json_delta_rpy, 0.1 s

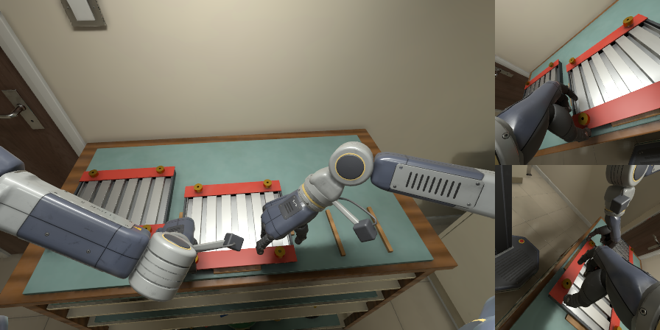R 342 -96 959, 0 0 -100, -20 98 0, 49, tips 15 3 125, 15 91 125, 6 43 74, -10 40 67, -21 39 59. L 361 103 921, -1 1 -100, -98 -18 1, 44, tips 15 -6 124, 15 -87 125, 7 -44 74, -10 -40 66, -21 -39 60. Base. Camera 113 -7 1455, 69 -5 -72, -8 -100 0

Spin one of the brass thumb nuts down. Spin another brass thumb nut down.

{"right": {"position": {"x": -0.4, "y": 0.3, "z": -3.4}, "rotation": {"roll": 0.0, "pitch": 0.0, "yaw": 5.4}, "grip": 0.48, "thumb": {"thumb_x": 0.0, "thumb_y": 1.2, "thumb_z": 0.5}, "index": {"index_x": 0.0, "index_y": -2.7, "index_z": -0.3}, "ring": {"ring_x": 0.0, "ring_y": 0.0, "ring_z": -1.2}}, "left": {"position": {"x": -0.5, "y": 1.0, "z": -2.3}, "grip": 0.49}}
